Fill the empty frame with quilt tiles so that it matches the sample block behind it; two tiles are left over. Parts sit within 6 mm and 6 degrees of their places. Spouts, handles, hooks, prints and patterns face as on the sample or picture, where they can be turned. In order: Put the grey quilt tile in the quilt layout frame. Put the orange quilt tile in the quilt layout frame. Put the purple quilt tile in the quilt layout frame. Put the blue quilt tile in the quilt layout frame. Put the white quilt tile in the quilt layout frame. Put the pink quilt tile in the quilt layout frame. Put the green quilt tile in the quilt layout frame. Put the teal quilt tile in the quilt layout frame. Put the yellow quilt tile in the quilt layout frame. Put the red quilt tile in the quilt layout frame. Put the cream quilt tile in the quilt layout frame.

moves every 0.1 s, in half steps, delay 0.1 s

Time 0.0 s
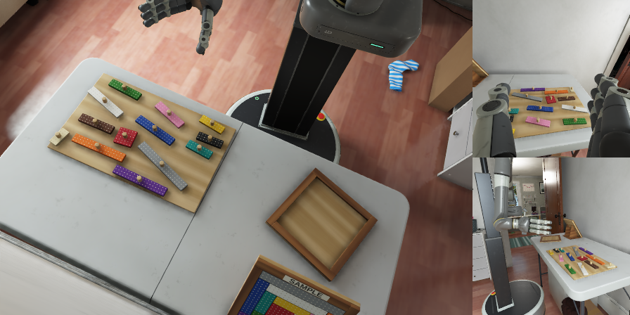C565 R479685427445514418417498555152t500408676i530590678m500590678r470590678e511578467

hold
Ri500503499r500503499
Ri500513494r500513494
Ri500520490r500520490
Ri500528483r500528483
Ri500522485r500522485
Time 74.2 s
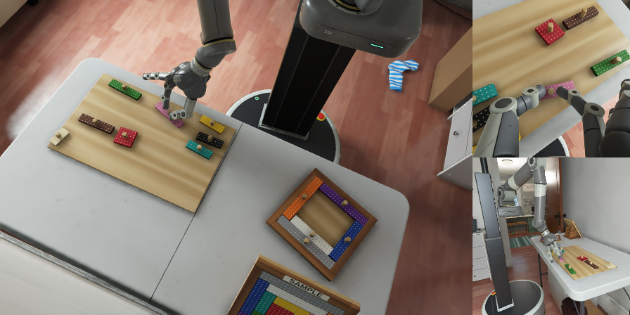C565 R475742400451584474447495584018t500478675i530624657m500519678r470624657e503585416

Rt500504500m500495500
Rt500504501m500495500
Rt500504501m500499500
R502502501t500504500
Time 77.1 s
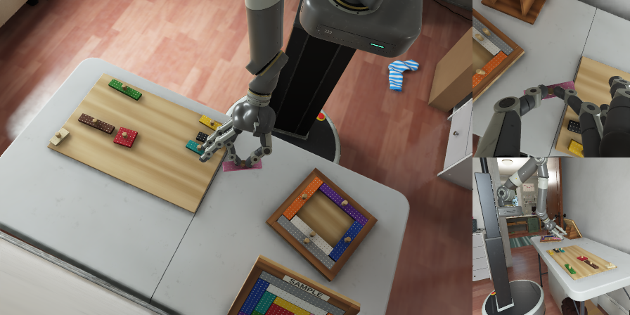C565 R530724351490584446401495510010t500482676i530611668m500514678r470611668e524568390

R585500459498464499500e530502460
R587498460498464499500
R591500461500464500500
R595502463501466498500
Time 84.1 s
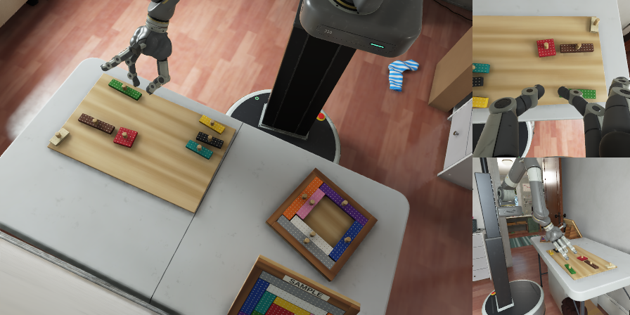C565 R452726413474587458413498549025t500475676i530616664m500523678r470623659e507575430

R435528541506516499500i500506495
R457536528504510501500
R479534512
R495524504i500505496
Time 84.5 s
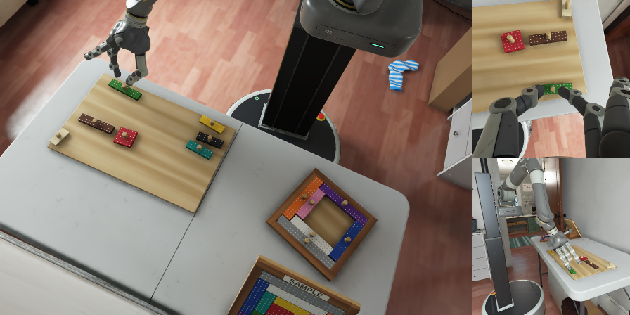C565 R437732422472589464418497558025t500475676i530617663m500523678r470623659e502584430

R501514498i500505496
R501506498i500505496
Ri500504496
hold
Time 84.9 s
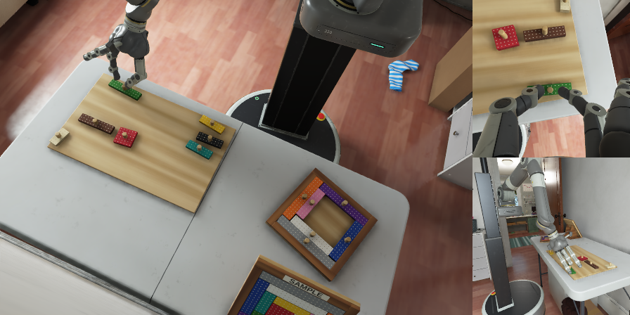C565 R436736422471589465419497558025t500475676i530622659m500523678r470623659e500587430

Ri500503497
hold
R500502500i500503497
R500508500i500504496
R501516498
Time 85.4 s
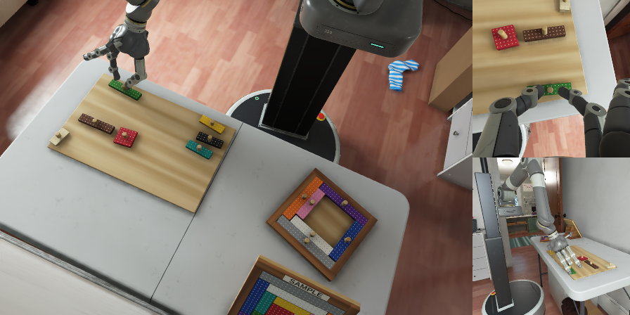C565 R436736422471589465419496558025t500475676i530622660m500523678r470623659e500587430

R503520500
R500520500
R500516500
R500512500t500505500i500503497m500495500r500502498
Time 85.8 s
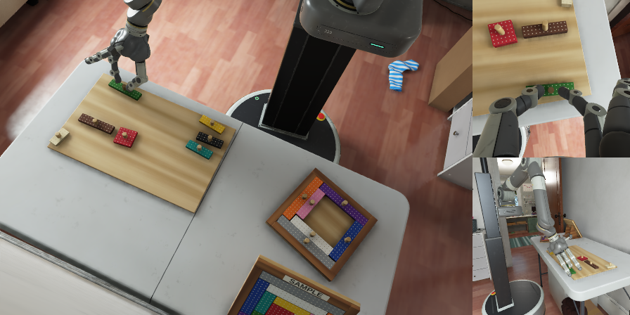C565 R437740422471589465419497558025t500475676i530621660m500523678r470623659e499590431

R500508500t500506500
R500506500m500495500
Rt500506500i500504496m500494500
Rt500506500m500495500
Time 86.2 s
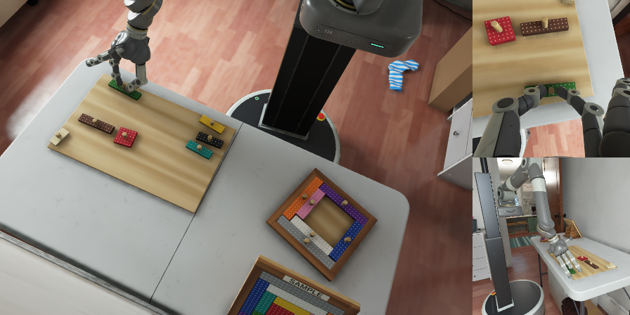C565 R437742422471589465419496558016t500479676i530620661m500519678r470622660e498592431

Rt500506500m500499500
Rt500501499m500498499
Rt500502498i500503497m500493497r500501499
R500504500i500501500r500499501
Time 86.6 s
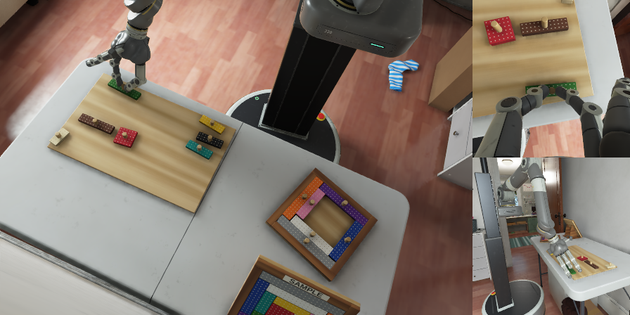C565 R437742422471589465419497558011t500484676i530620661m500518679r470622660e498592431

Ri500499501m500493498r500497502
Ri500499501r500497502
Rt500503500i500498502
Rr500494504
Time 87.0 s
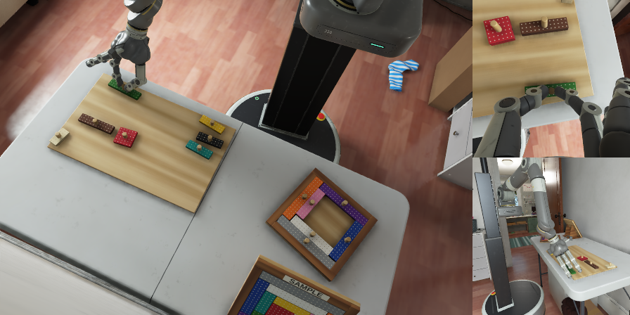C565 R436742422471589465419497558010t500483675i530619662m500516678r470618663e498592431

R501498498i500498501r500493505
R501484498
R502466497t500503499i500498501
R514442488500502500500i500495503m500495498
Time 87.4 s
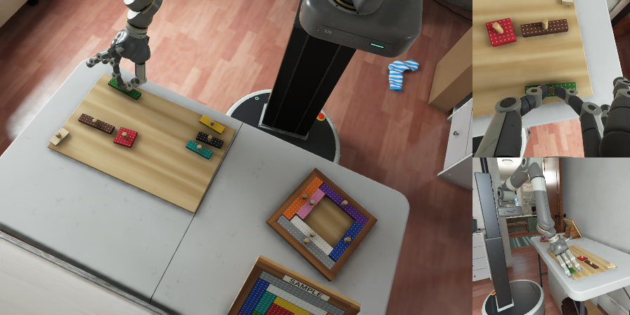C565 R437741422471589465419497558010t500483676i530616664m500516678r470612667e499591431

R529430472
R546438452500502497500
R562456437499502494500
R571476428498502493500
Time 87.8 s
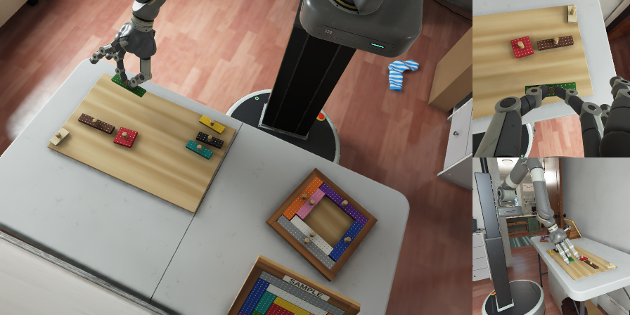C565 R445726414471589465420497560010t500483676i530612667m500516678r470611668e505577427

R573490425498504493500
R575498426498504493500
R575500426499502492500
R575500429499502492500e523484455
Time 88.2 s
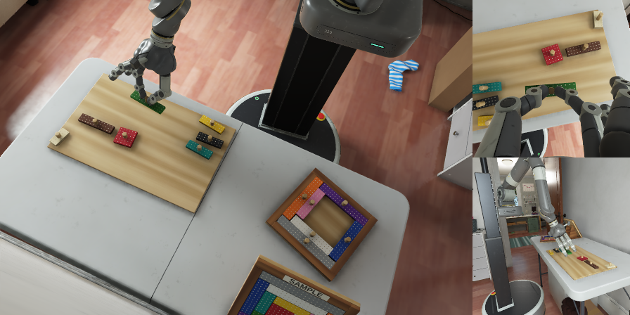C565 R461724398475590465422502562010t500483676i530611667m500516678r470611668e511569420

R575500429498504493500e525486449
R577500430498504493500e525486449
R579500431498504493500
R580500433499504494500
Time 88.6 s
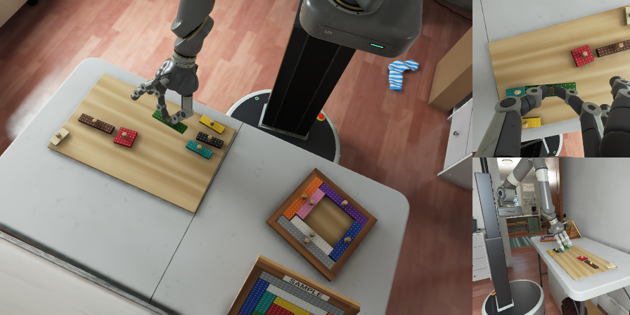C565 R478724382478591464424507564010t500483676i530611667m500516678r470611668e517566409

R582500434499502494500
R583500435499502494500e543492432
R584500438500504497500e551494425
R585500439501504498500e555494429
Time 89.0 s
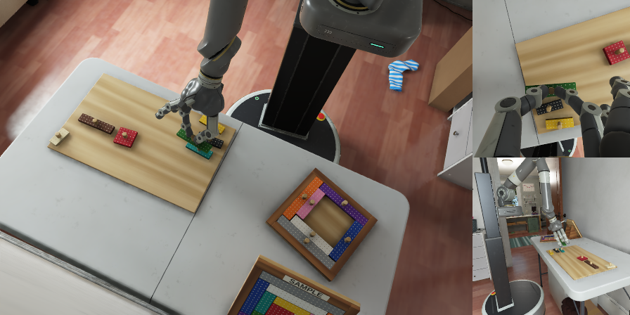C565 R497724367481591464426510566010t500483676i530611667m500516678r470611668e525563395

R587500443501504498500
R588500446500504500500
R591500445500504500500
R592500447502504501500e587500433
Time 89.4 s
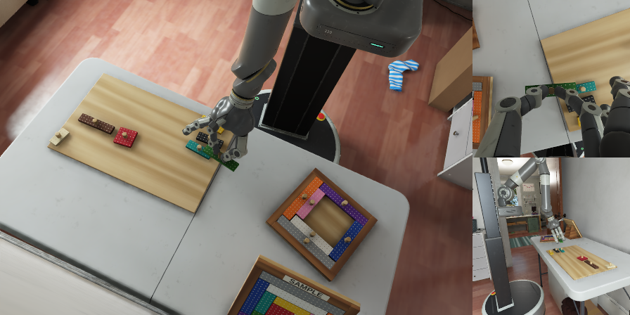C565 R517724355480592466428510569010t500483676i530611667m500516678r470611668e539562380

R594500451500504503500e601500435
R595500453502504504500e605502443
R595500459502506504500
R596500462501504506500
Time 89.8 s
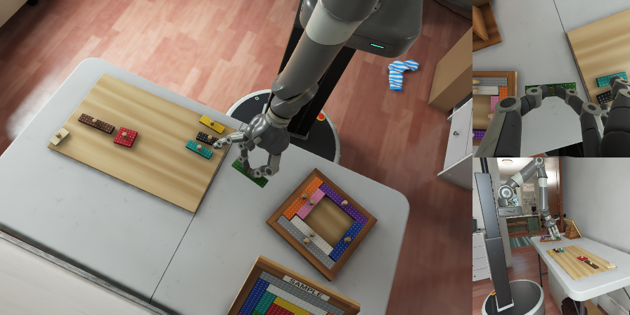C565 R535724345478592467430508571010t500483676i530611667m500516678r470611668e560562366

R595500466501504506500e602502474
R597498467502504507500e588500486
R598498469502504507500e582500491
R600500470502504507500e579504494
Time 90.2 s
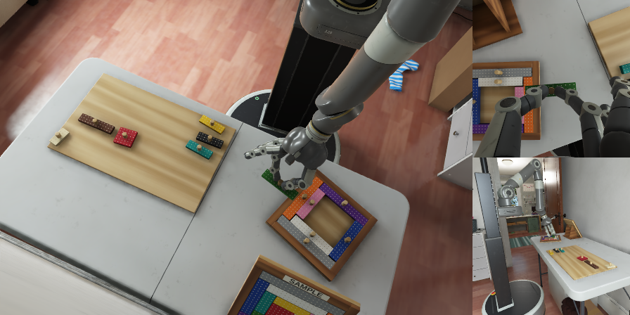C565 R557724337472591469432504573010t500483676i530611667m500516678r470611668e582562360

R602502471502504507500e580506497
R600502473501504506500e593508502
R600502473501504506500e608512508
R600508473501504506500e608518513
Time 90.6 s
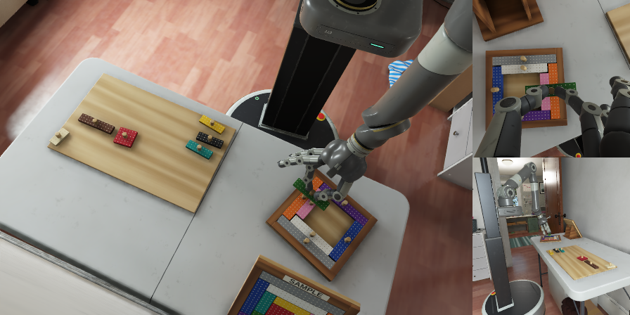C565 R579724331467590471434500575010t500483676i530611667m500516678r470611668e601563359

R598514473502504504500e590524510
R575524476500504503500
R551534485
R525532494
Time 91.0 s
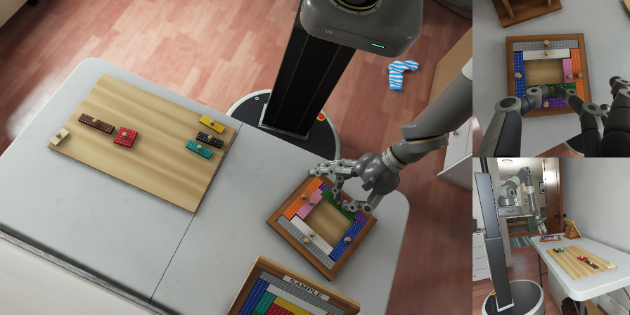C565 R601729325463589473436497577010t500483676i530611667m500516678r470611668e621569361

R508522496500500500500
R500514500
hold
R499502502
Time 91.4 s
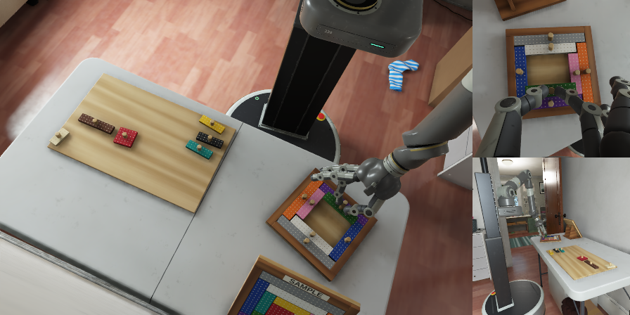C565 R603733324463589473437497577010t500483676i530611667m500516678r470611668e624574358

hold
hold
R503508500503500502500
R506514499505498506500
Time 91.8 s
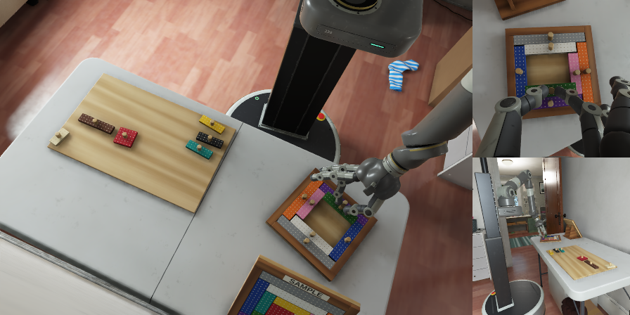C565 R603734324463589474437496577010t500483676i530611667m500516678r470611668e624574358

R506518499504498505500
R503520500
R500520500
R500516500
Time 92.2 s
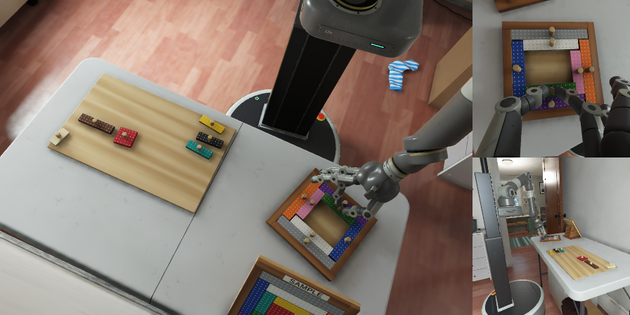C565 R604738324460588475436493577010t500483676i530611667m500516678r470611668e626579357

R504510501
R508502499
R504502501496500495500
R499508502493500492500e509502504
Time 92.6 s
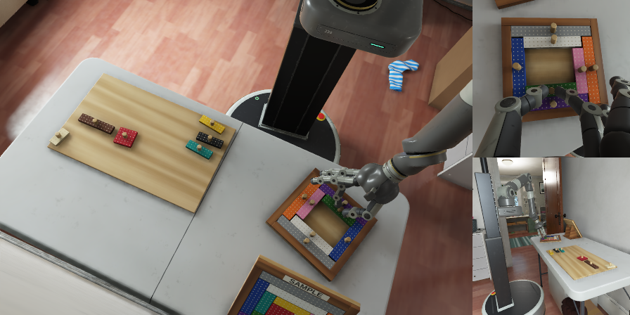C565 R605740324461589475436493577010t500483676i530611667m500516678r470611668e628581356

R499506502i500499501m500495499e506502502
R502502501e503502500
Re503500500
R500502500
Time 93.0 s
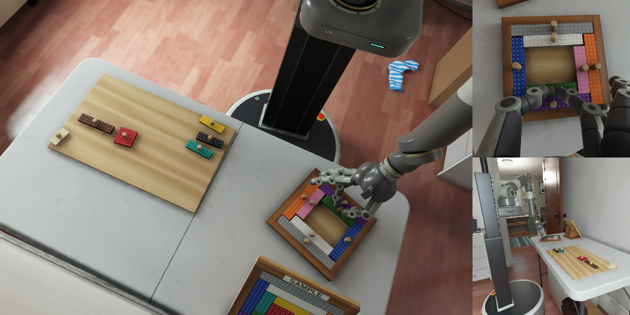C565 R605741324463589473436497577010t500483676i530611668m500517679r470611668e629581356

hold
hold
R500502500m500496499
Rt500501500m500499500
Rt500499500m500501500
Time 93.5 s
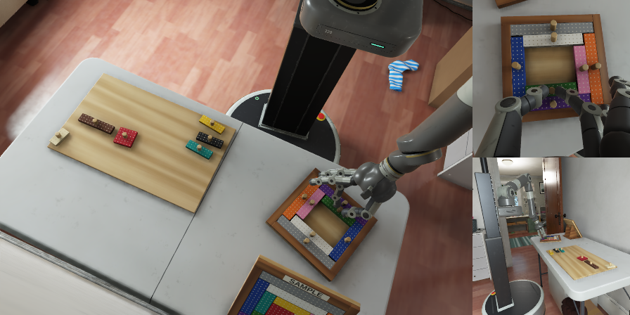C565 R605741324463589473436497577010t500483676i530610668m500517679r470611668e629582356

Rt500498500m500502500
R500498500t500496500m500503500
R500492500t500495500m500504500
R497472500t500493500i500507495m500505499r500507495
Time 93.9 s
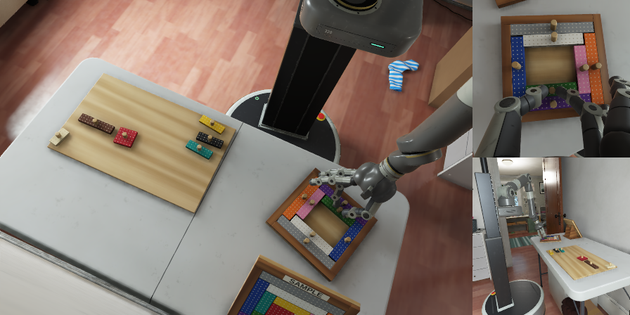C565 R605741324463589473436497577013t500482676i530610668m500518679r470611668e629582356

R489450502i500510492r500510493
R462440507500498500500i500511492r500511492
R434442511500494500500i500508494m500501500r500507494
R414458515499492502500i500505496r500504497
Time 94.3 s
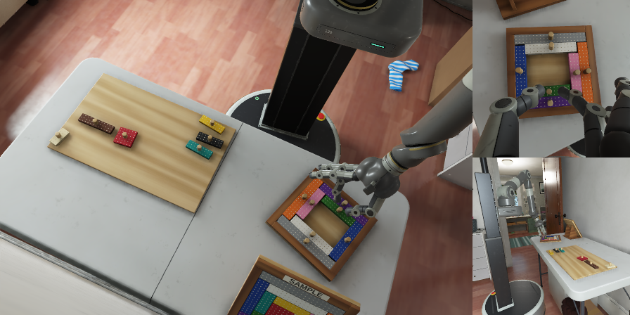C565 R601732325463589472435497576025t500475676i530619661m500523678r470620661e625573360

R402476517499492502500r500503497
R400490517499492502500r500503497
R397496518499492502500i500502498
R398500523498490503500
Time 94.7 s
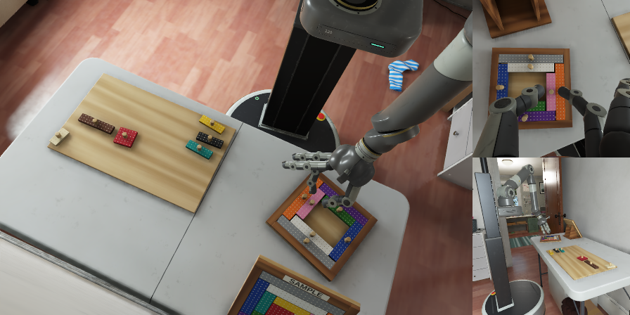C565 R580725328464588469430497572025t500475676i530623659m500523678r470624657e609566359

R398500526498490503500
R401500529498490503500i500503497
R402500534499490502500
R403500540499490502500
